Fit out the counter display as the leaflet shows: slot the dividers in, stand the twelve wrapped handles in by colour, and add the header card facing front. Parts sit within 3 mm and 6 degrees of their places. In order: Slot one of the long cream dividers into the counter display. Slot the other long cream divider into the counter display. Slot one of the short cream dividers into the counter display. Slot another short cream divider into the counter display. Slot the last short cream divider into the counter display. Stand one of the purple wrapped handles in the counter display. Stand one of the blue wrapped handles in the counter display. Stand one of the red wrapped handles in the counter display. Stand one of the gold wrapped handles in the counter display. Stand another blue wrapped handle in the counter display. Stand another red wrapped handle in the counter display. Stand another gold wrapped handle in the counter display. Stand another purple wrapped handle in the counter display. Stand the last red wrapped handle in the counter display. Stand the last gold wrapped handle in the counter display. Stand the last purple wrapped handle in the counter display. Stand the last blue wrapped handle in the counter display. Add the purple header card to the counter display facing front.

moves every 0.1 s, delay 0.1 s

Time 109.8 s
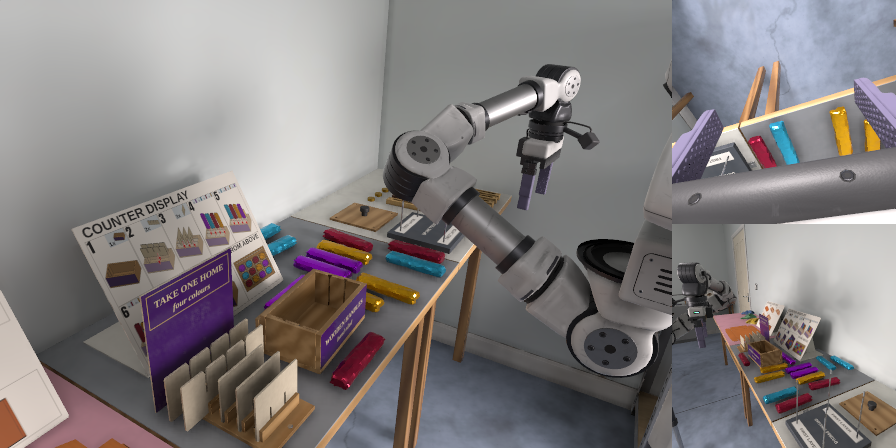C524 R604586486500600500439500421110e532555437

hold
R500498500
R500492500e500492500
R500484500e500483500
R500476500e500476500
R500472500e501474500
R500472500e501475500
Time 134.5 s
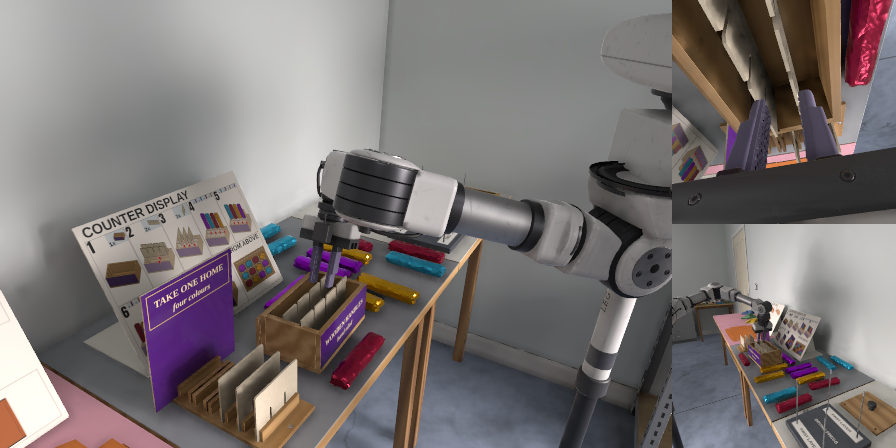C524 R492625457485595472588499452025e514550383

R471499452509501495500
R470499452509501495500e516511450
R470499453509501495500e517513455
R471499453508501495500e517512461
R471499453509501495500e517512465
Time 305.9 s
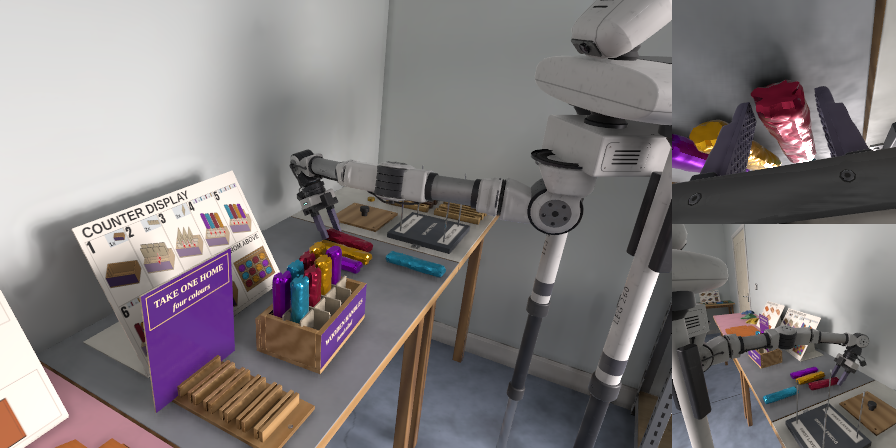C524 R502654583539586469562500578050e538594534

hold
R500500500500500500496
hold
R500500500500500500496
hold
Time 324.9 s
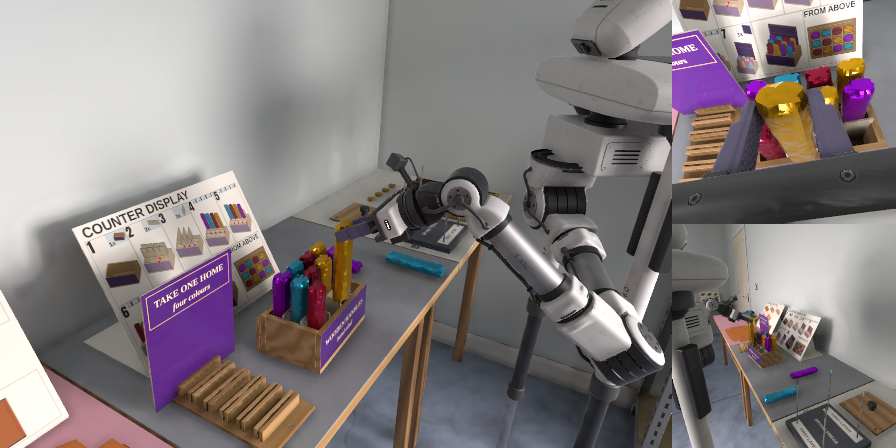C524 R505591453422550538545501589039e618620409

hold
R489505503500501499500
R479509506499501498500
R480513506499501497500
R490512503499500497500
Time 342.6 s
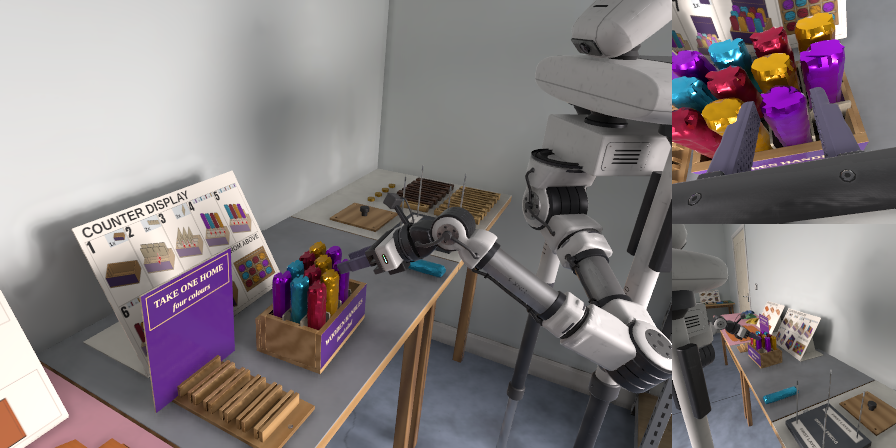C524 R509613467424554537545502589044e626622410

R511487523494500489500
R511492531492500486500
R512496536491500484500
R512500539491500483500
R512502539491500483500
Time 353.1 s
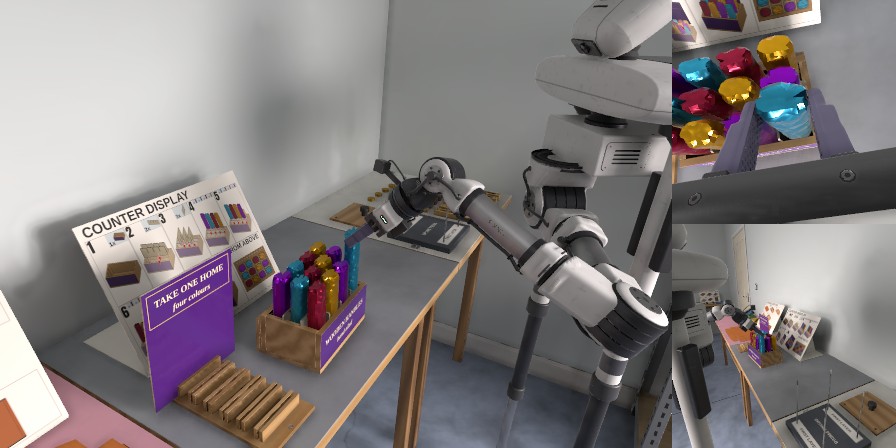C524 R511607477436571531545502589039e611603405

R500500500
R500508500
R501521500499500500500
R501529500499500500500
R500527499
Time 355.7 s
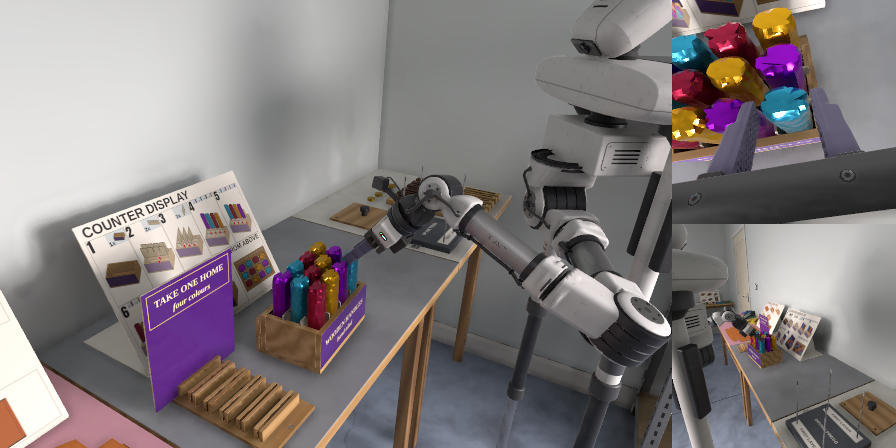C524 R510612474437572529542501591044e613605406

R474478480501488495500
R466482476501485494500
R460485473501483494496
R458486472501481494500
R458488473501480494496
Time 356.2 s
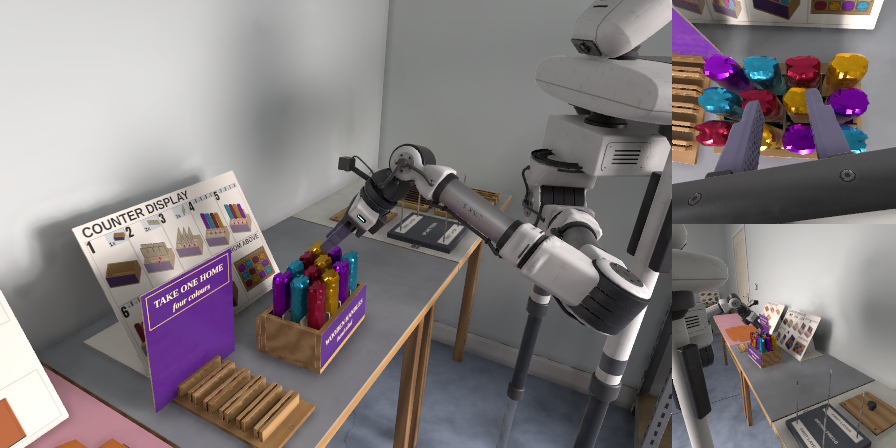C524 R493602463439578514518496598036e599591407

R461489474500479495500
R464491475500479497500
R467491475500479498500
R468492476499479498500
R469493477499479498500
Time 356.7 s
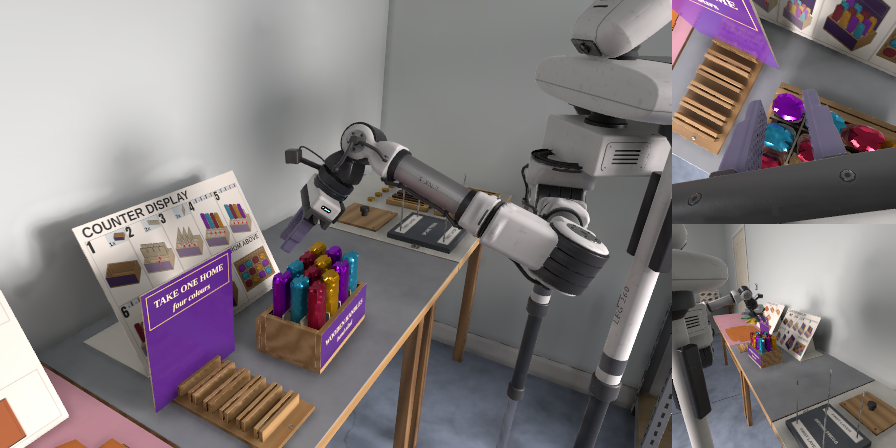C524 R475597451443582494482495598032e584579413

R470493477499479499500
R471493477499479499500
R471492477499479499500
R470492478499478499500
R470493478500478499500
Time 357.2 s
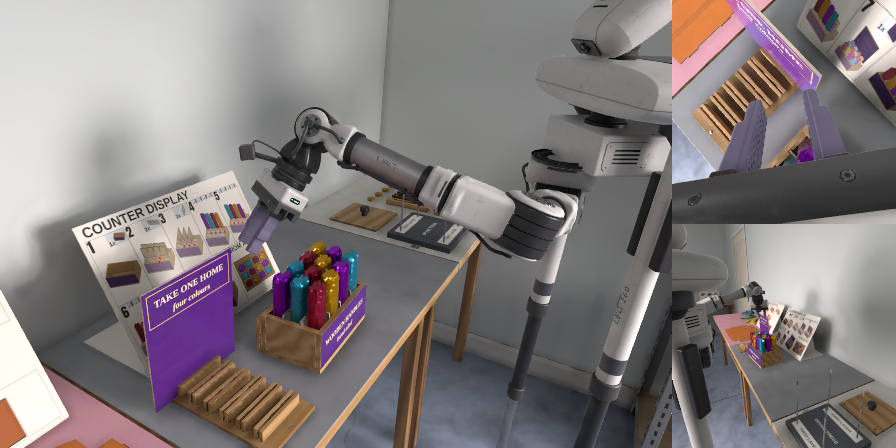C524 R460593440451583473447497585032e569570422

R471493478499479499500
R472494478499479499500
R473493479498479500500
R474495480497480501500
R477496482497481502500
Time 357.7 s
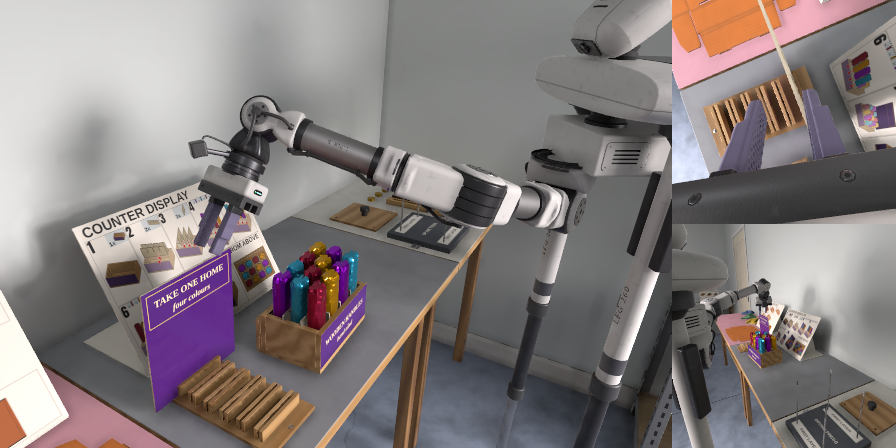C524 R446590429465583457420498561032e552566440

R485498489498487501500
R494499496
hold
hold
hold
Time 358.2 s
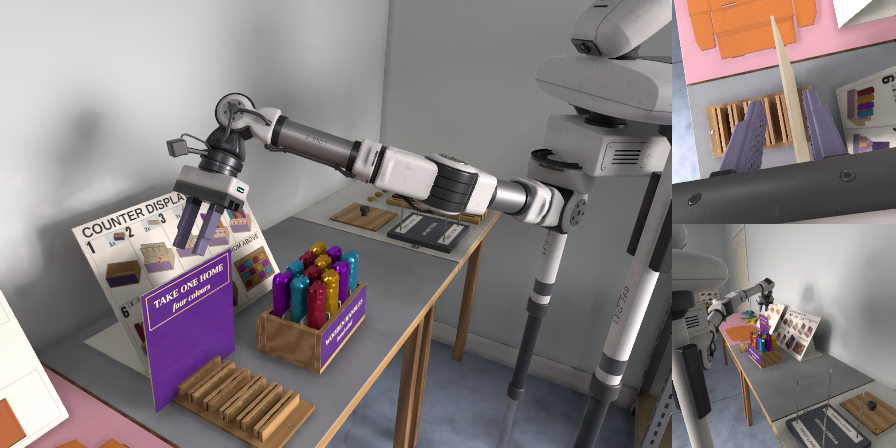C524 R442589426470582452414498551032e547566447

hold
hold
R500501500
hold
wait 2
R500511501500500501500
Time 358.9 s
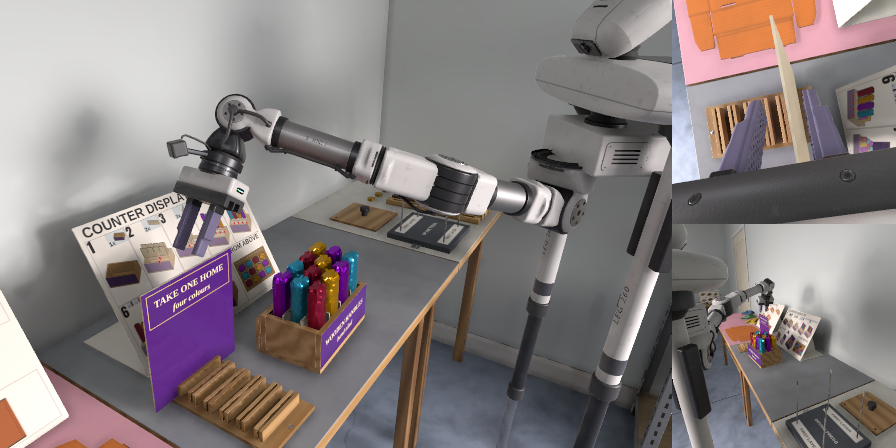C524 R442589427469582452414498551032e547566447

R500522502
R500527501500501501500
R500524500500501501500
R500521501
R499518500
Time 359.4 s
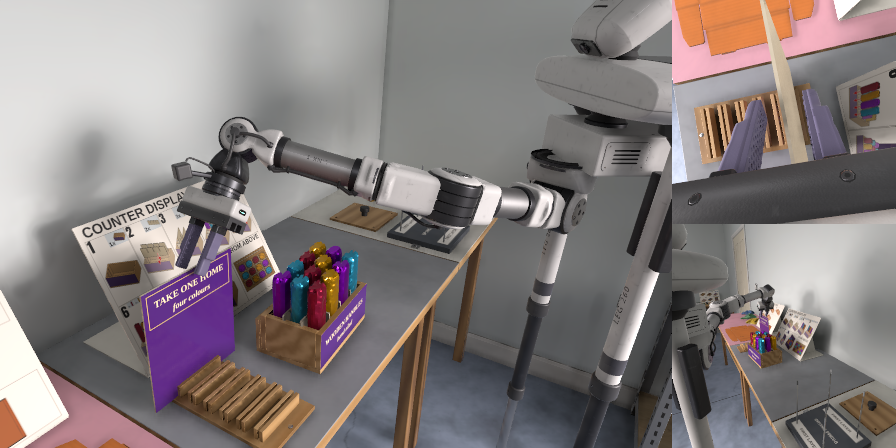C524 R442600427468582452415497552032e549571442

R499511501
R500505500
hold
R500500500500500500468
hold
hold
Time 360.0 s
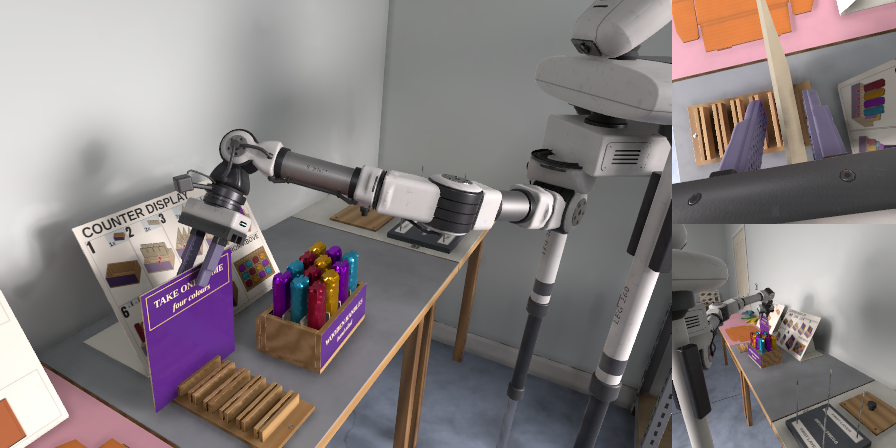C524 R442603427468582452415497552032e549573441

hold
hold
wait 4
R500499500
hold
hold
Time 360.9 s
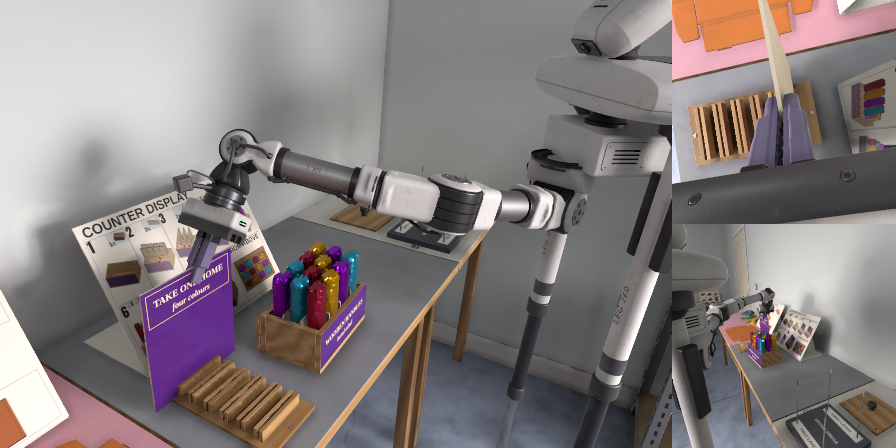C524 R442603427468582452415497552002e549573442

R500489500
R500478500
R501466500
R502461501
R508460504500499502500
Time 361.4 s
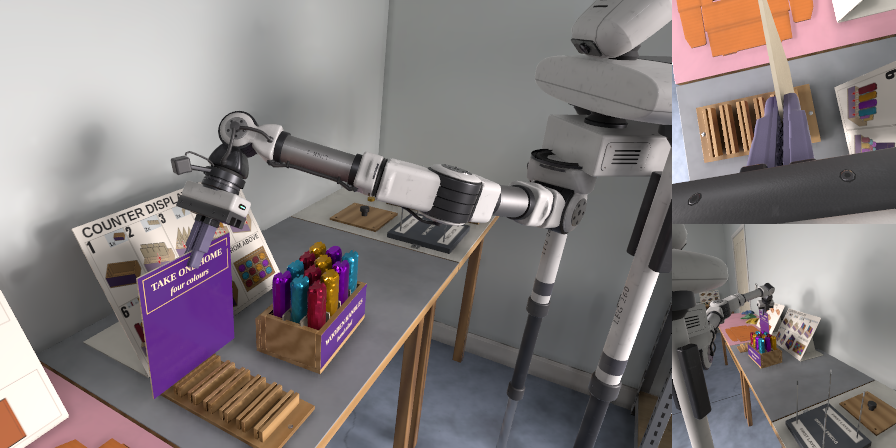C524 R442592427468582452415497552002e548567445

R515463510501499503500
R526469518502499504500
R535473524504499505500e528489473
R542478528504498506500
R545479530505498506500
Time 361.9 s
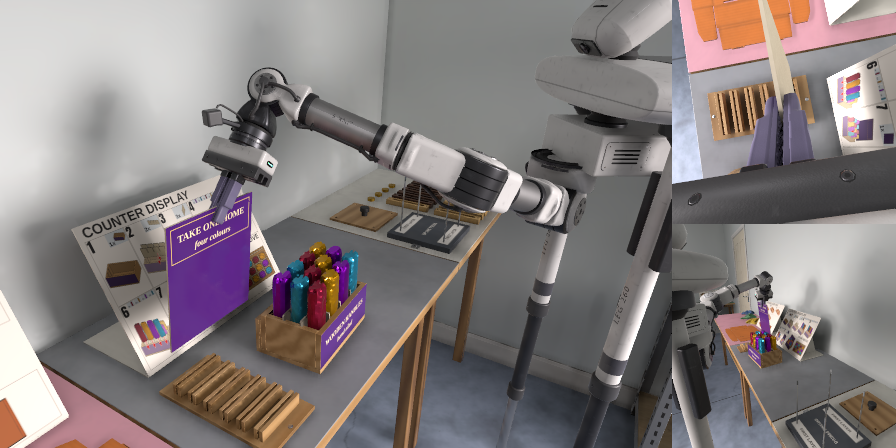C524 R456576436462581455414488550002e559560435

R546479532505498506500
R546479532505498506500
R546479531505498506500
R546479531505498506500
R546479532506498506500
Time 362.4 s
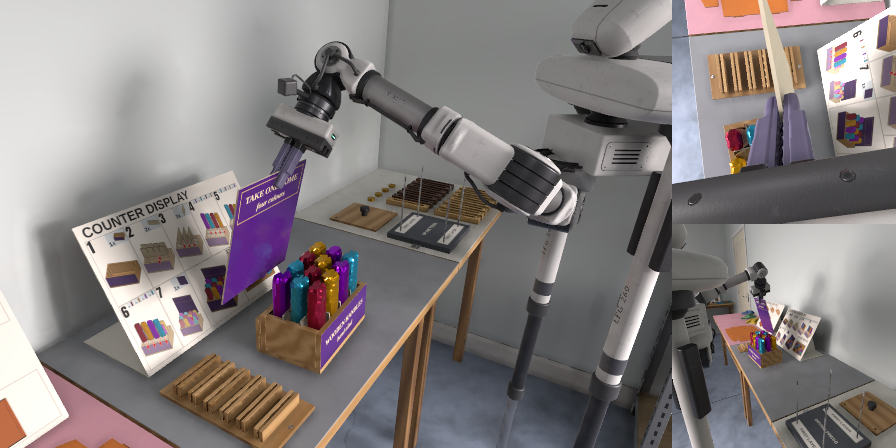C524 R479566452454579460415475546002e573555426

R543480532505498506500
R526487529504499503500
R505498525503499499500
R482512520501500493500e473499518
R469522516498500488500e463501526
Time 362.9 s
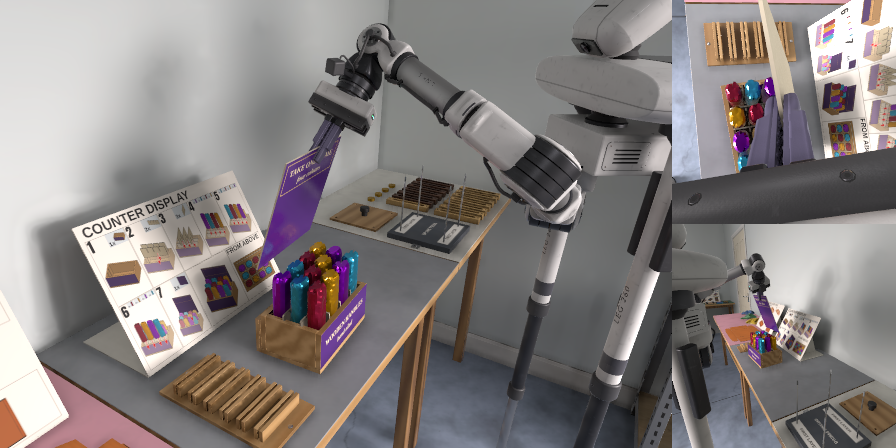C524 R488562465454581463414471543002e573552427

R467528513495501485500
R472529511493501484500
R479526508494501486500
R484520506495500488500
R491512503
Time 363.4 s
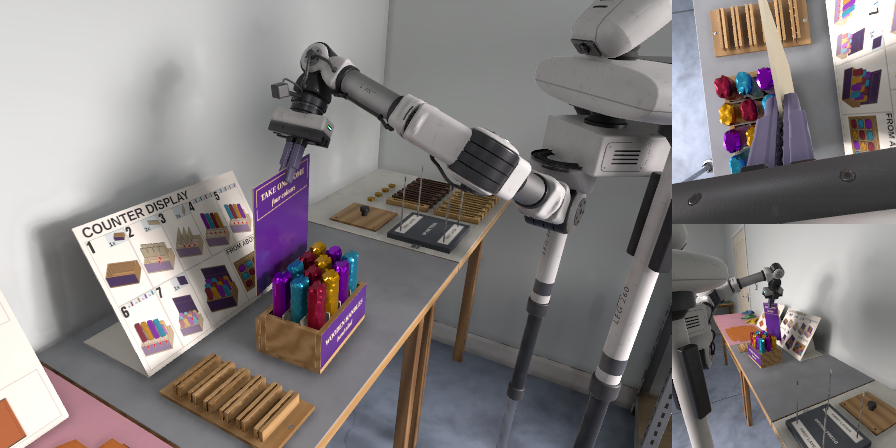C524 R475575470475586456411497545002e557553442

hold
R500500500500500500500
hold
R500500500
R501504500
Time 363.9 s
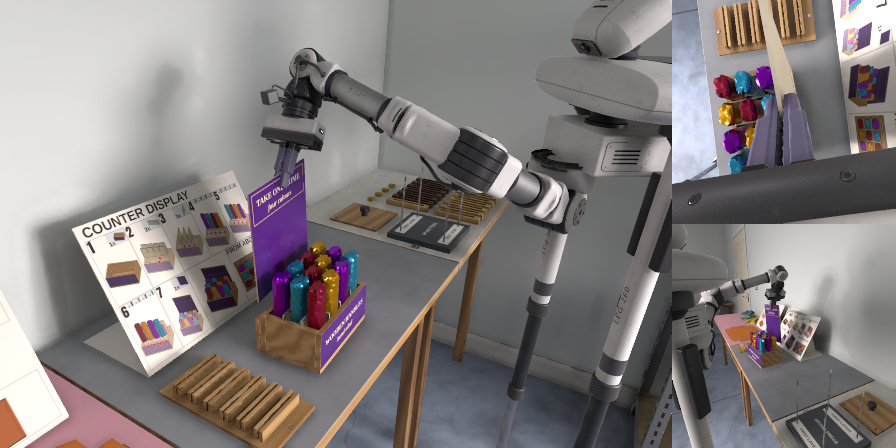C524 R474576471477586455411500545002e556553443

R502511499500500499500
R502516499
R502514499
R504509498
R507505497
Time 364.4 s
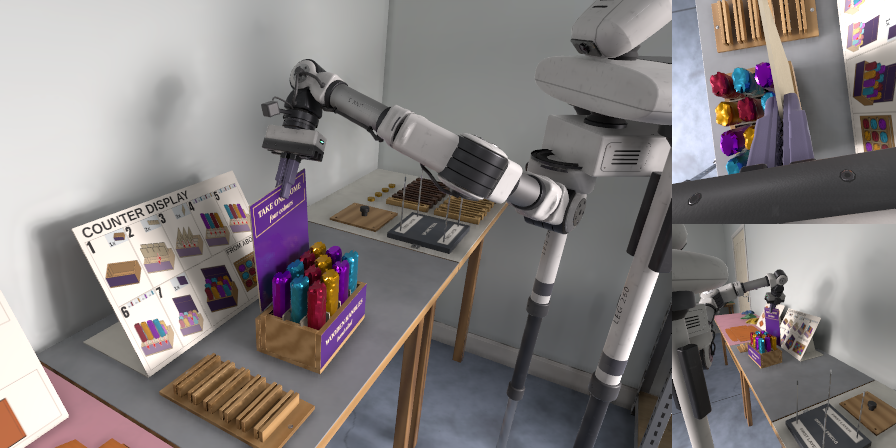C524 R476582470478586455411501545002e556556441

R507504497
R505504498
R502506499500500498500
R500509499
R498509498
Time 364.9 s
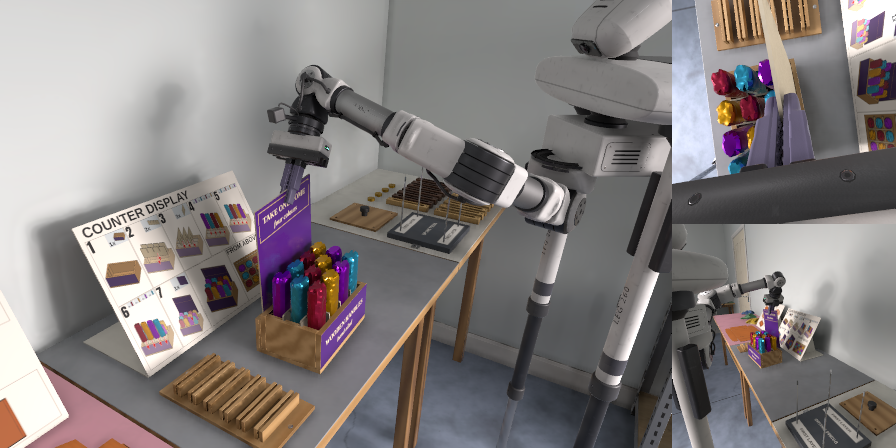C524 R477585469477587456411500545002e557557438

R496507495
R495504494
R495503493
R497504495
R499507497498499501500
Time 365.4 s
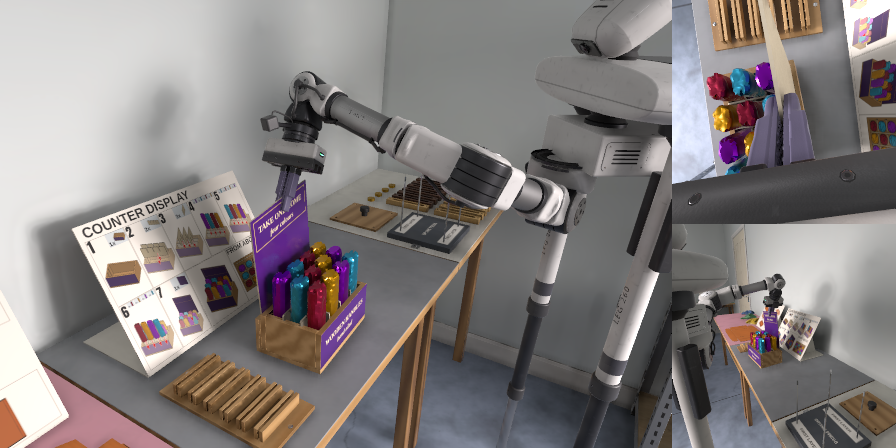C524 R475587467479588457411501545002e557559438

R502510502496500502500
R504513507493500503500
R504511508493500503500
R502506505
hold
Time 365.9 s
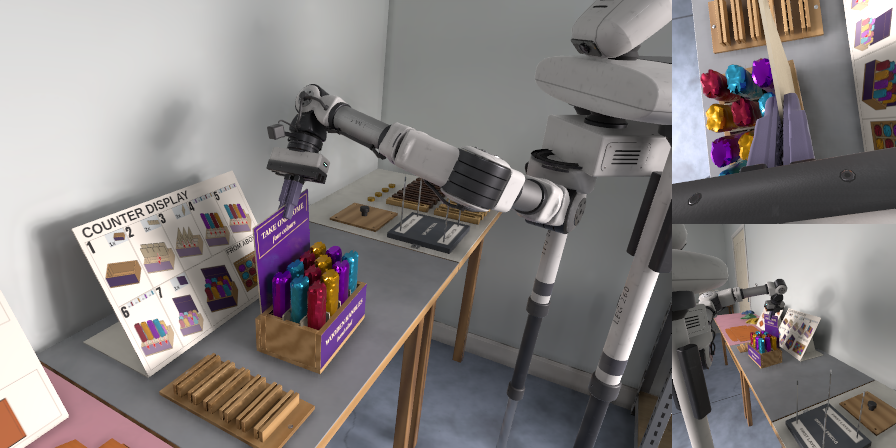C524 R477592470476584451411501545002e557560438

hold
R502511503497500501500
R504520506496500501500
R504525507496500501500e498503500
R503522505e501496501
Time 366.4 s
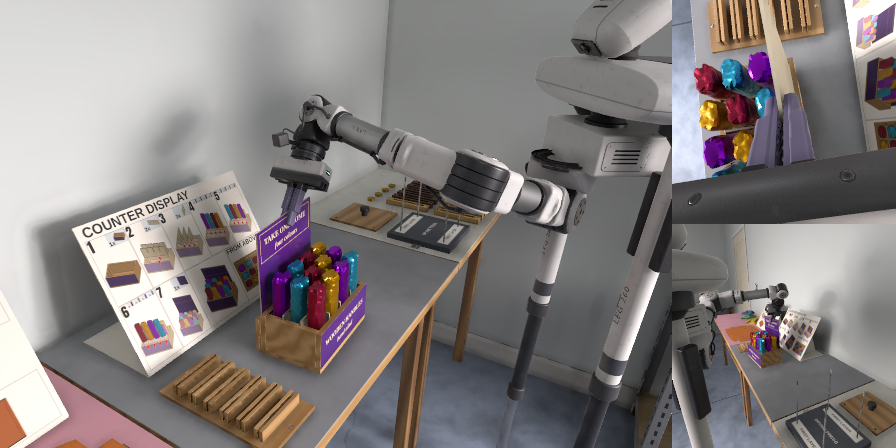C524 R478599471474581448411501545002e556561438

R502516503e501496501
R501510501
R500505501
R500505500
hold
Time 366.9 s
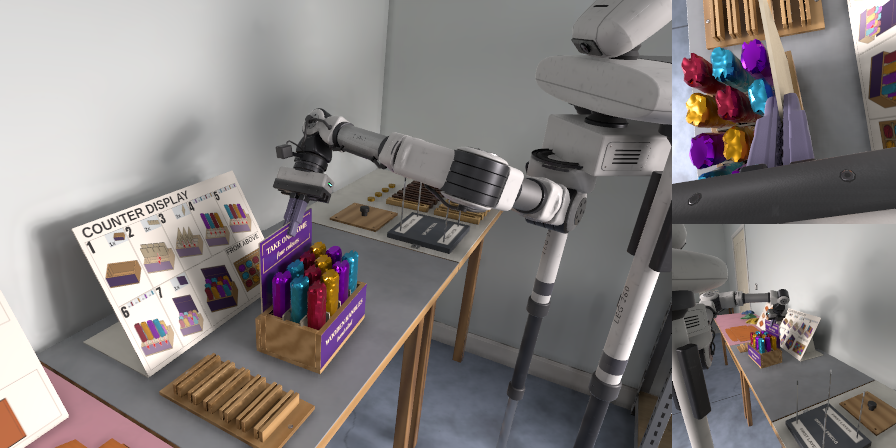C524 R478602472473580446411501545002e556560438

hold
hold
R500504499502500499528
hold
hold
hold
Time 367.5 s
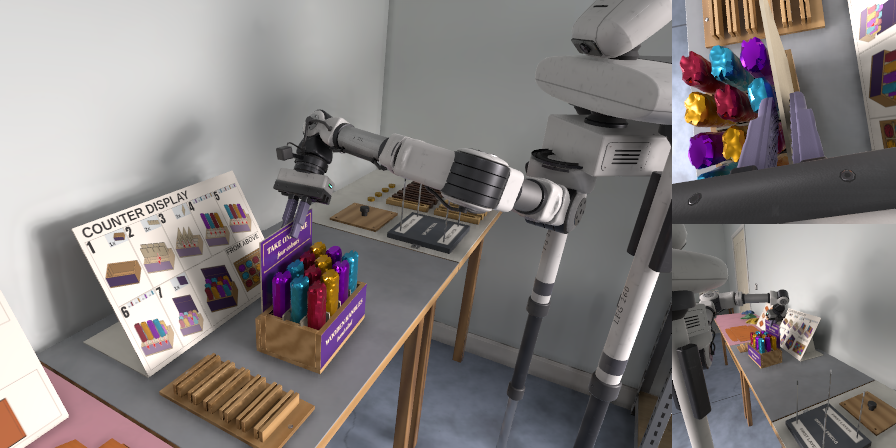C524 R478604472474581447411500545026e556561438

hold
hold
hold
hold
R501487502
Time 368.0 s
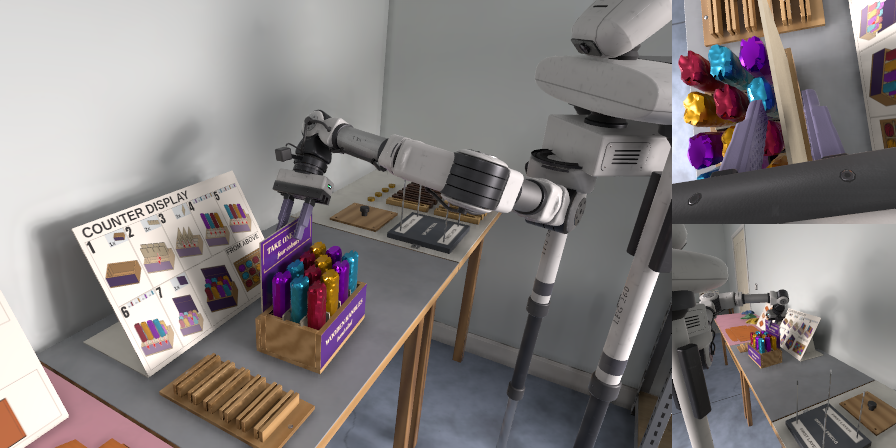C524 R478603472474581448411501545030e556561438

R503474504
R509467502
R517471496499500500540
R529479487500500500540
R539487480500500500540
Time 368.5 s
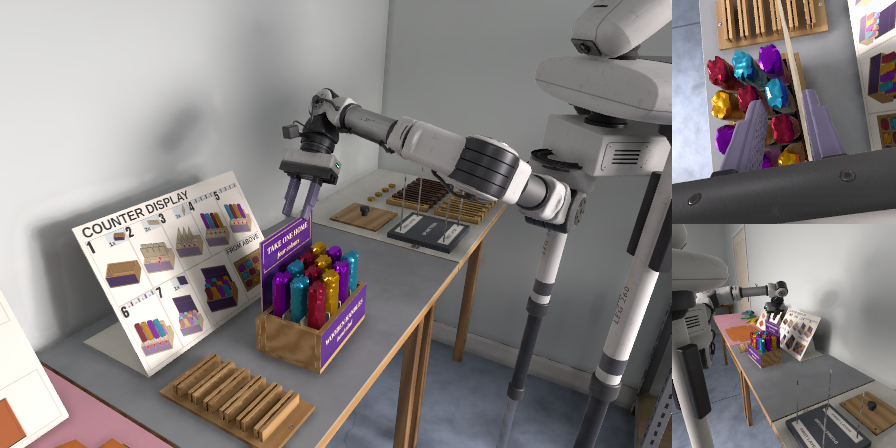C524 R485591471474581448411500545030e562554436

R547493476500500500540
R549496477500500499540
R543497479500499499540
R534498483500499500540
R520500490500499500539
